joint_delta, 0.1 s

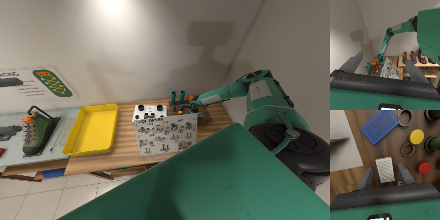R joints 69 58 -121 81 -93 37 -42, 505 -469 51, 3 6 -100, 93 -36 1, 64. L joints 33 43 2 121 131 -78 125, 430 204 663, -10 -99 -11, -92 13 -37, 110. Torso joints 852. Base. Head -27 52. Camera 123 -34 856, 55 -28 -79, -46 -89 0

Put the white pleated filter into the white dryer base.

R496512503497509498479500 B500500500
